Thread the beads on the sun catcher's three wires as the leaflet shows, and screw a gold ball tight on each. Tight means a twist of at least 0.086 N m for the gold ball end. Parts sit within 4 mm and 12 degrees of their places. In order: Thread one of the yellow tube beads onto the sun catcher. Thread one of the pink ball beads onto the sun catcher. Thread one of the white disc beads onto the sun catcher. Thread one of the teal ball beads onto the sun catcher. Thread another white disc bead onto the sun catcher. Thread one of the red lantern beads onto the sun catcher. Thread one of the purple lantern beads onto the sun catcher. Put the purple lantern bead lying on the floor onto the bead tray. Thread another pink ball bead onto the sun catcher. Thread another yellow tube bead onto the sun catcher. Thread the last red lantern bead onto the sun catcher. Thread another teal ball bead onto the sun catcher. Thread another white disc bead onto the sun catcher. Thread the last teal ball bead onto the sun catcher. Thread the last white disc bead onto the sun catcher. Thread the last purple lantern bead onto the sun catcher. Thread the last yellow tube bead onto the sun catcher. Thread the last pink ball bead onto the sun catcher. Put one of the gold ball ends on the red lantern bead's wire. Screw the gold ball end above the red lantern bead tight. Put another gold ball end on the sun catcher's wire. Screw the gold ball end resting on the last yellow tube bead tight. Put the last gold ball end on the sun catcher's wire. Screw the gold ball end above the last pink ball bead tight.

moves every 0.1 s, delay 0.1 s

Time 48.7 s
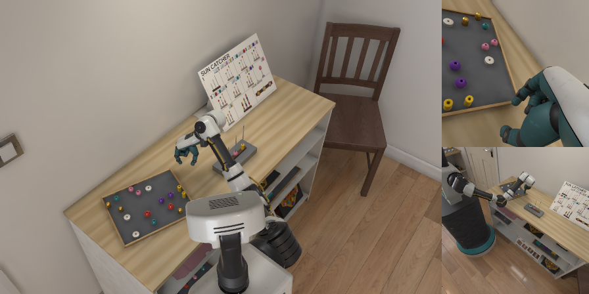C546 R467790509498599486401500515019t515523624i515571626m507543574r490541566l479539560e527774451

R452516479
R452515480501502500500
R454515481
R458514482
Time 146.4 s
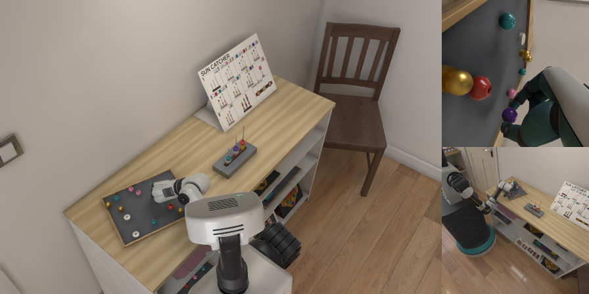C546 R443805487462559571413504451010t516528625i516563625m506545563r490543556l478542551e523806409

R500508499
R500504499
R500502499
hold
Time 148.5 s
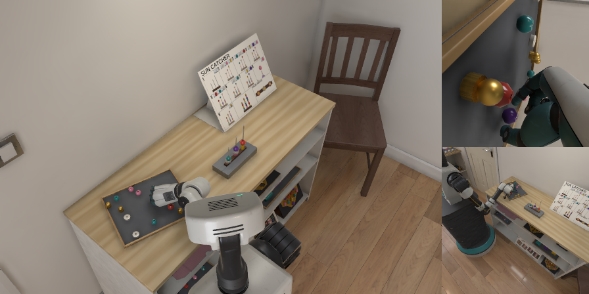C546 R442809487462559571413503451018t515524624i516571625m506543574r490540565l478540559e524807408

R491485501490504494500t500506499i500494499m500500499r500500499l500500499
R488488501486505492500t500497500i499502500m500500501r500500501l500500501
R486490501484506492500m500500501
R487492501484506492500l500500501
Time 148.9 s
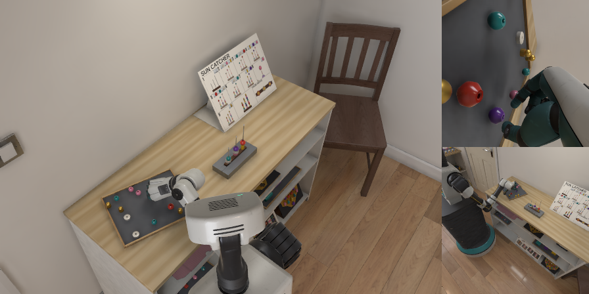C546 R440805488469570564411503454011t515529624i516566625m506543573r490540565l479539559e515803413

R487493501483507492500
R487493502483507492500
R487493502483507493500
R487494502483506494500
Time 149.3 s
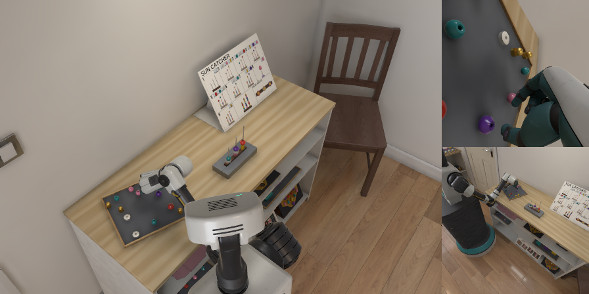C546 R435803488483586548407503462016t515525624i515569625m506544574r490540566l479539560e504795419

R487494503483506495500
R487495503482507495500
R487495502482507495500
R487495502482507495500
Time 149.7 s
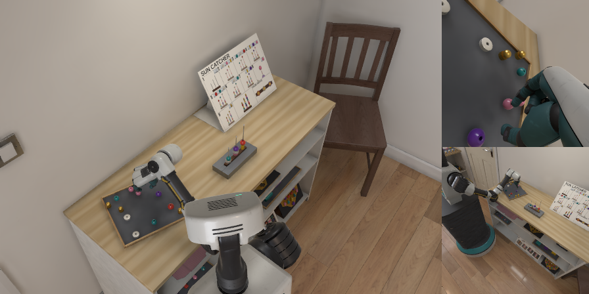C546 R430802489493596527405502470016t515525624i515569625m506544574r490540566l479539560e497786427

R488496503483506496500
R489497503484506497500
R490497503485506498500
R492499501487506498500
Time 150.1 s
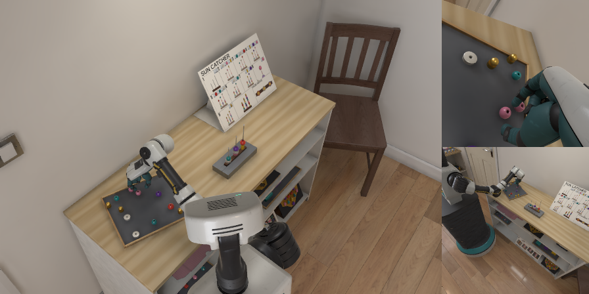C546 R425801490500600502402501478016t515525624i515569625m506544574r490540566l479539560e491774434

R494500501490504499500
R495501500494503500500
R498499500497501500500
hold
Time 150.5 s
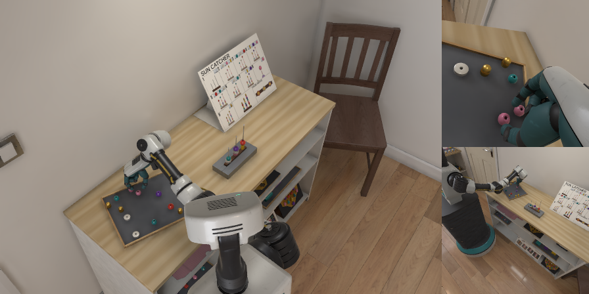C546 R422802490502599487401500484016t515525624i515569625m506544574r490540566l479539560e489767439

hold
hold
R500499498
hold
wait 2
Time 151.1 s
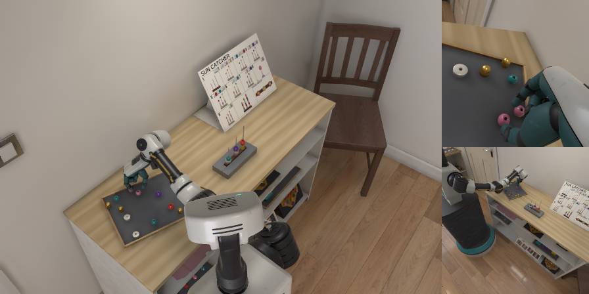C546 R422802490502599486401500484016t515525624i515569625m506544574r490540566l479539560e489766439

hold
R501504498
R501510498
R501515499
R500514499t500504500i500496500
R500510499
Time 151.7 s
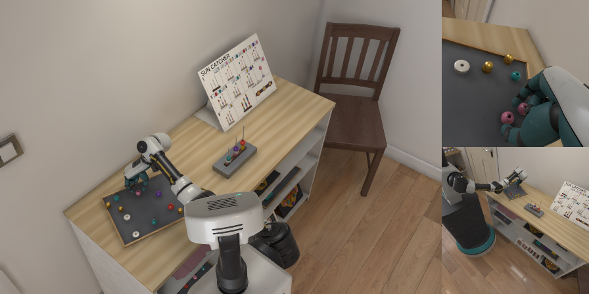C546 R422806490502599486401500484016t515525624i515569625m506544574r490540566l479539560e489767439

R500505498
Rt500503500i500496500
Rt500503500i500496500
hold
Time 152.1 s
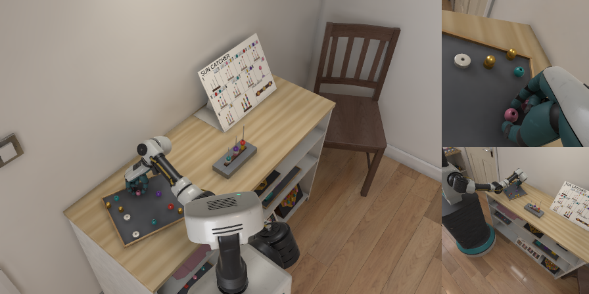C546 R422810490502599486401500484010t515529624i515565625m506544574r490540566l479539560e489767438

Rt500503500i501496500
Rt500502499i500497499
Rt500506498i501493498m500500497r500500497l500500498
Rt501507498i501493498l501500497
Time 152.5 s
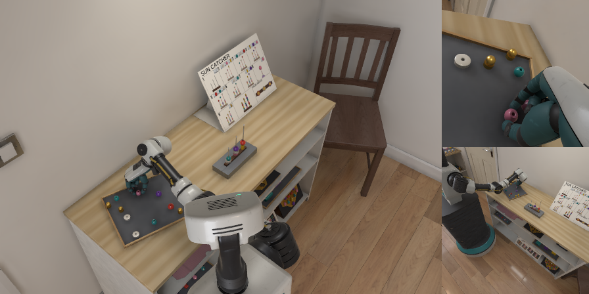C546 R422809490502599486401500484008t515530624i515562626m506544574r490540566l479539560e489767438

R501497499t501508498i501493498m500500497r500500497
Rm500500497r500500497l501501497
Ri501493498m500500497r500500497
Rm500500497l500500498
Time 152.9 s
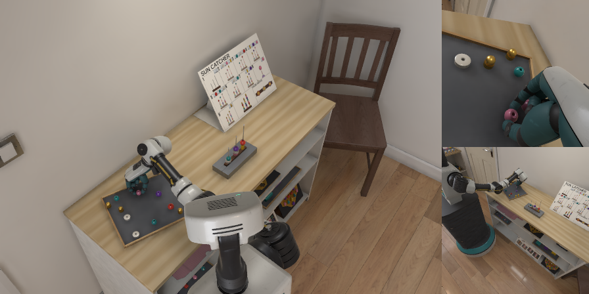C546 R422809490502599486401500484007t515531624i515561625m506544571r490540562l479539556e489767438

Rm500500497r500500497l500500498
hold
R503495500500501500500m500500497r500501497l500501498
R508489502500502500500
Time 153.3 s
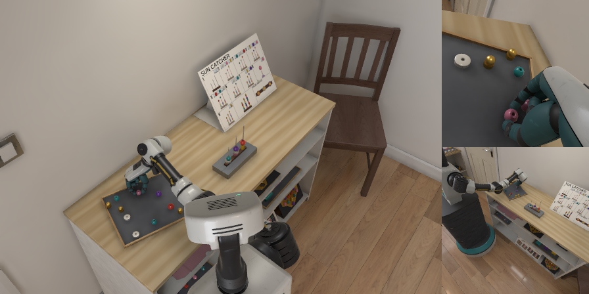C546 R422809490502599486401500484007t515531624i516561625m506544567r490540559l479540554e489767438

R517483507501504500500m500500497l500501498
R527479512500506500500
R536477518500508500500m500501498r500501499
R542477521500509500500
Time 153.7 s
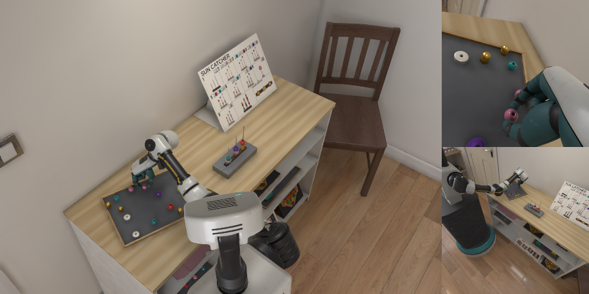C546 R430803494501599486400500491007t515531624i516561625m507544564r490541557l478541552e494770440

R545477523500510500500
R545478523500510500500r499501499l500501499
R546478523500510500500
R546478523500510500500
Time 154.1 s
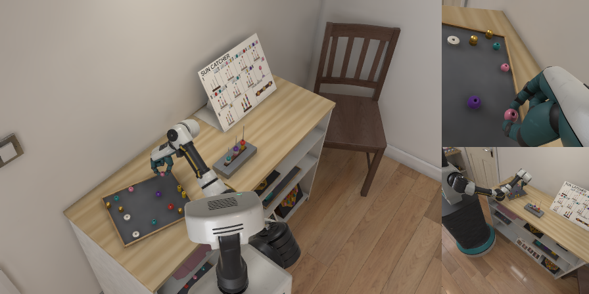C546 R448794504499599487400499505007t515531624i516561625m507545563r490542556l478542551e507774445

R547478523499510499500
R546479523499510500500
R546480523500510500500
R546480523500510500500
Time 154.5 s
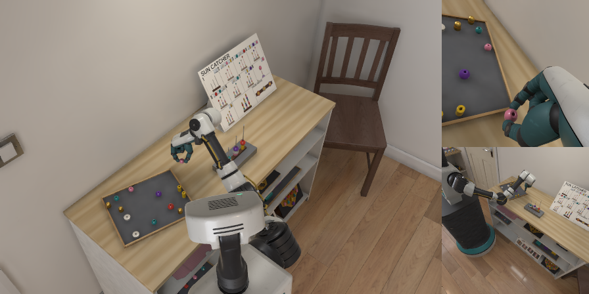C546 R467787513497599486402499519007t515531624i516561625m507545563r490542556l478542551e522772452

R546480524500510500500
R547480524500510500500
R546480523500510499500
R546480523500510499500
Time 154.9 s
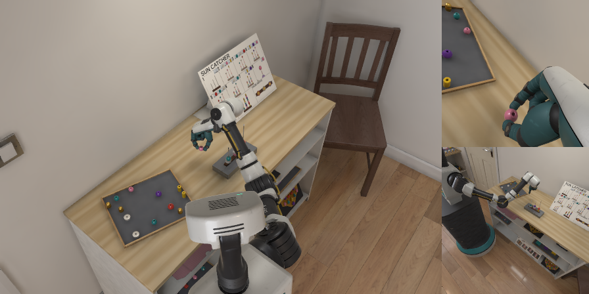C546 R486779523495599487405500532007t515531624i516561625m507545563r490542556l478542551e537767456

R547479524500510500500
R547480523501510500500
R546480523501510500500
R545481522501510500500
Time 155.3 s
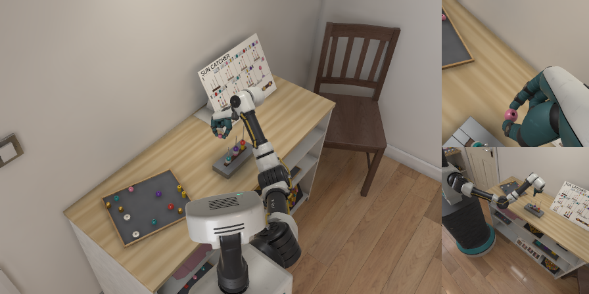C546 R505772533494599488411500545007t515531624i516561625m507545563r490542556l478542551e547759459

R542482520500510500500
R537485517500508499500
R530488514500506499500
R523490511501505499500
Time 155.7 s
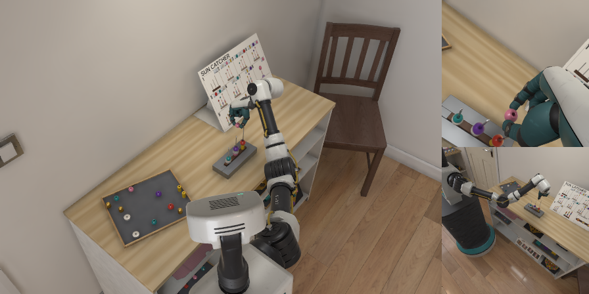C546 R521766541492599488417500556007t515531624i516561625m507545563r490542556l478542551e551750462

R515493506501504500500
R507496501
hold
hold
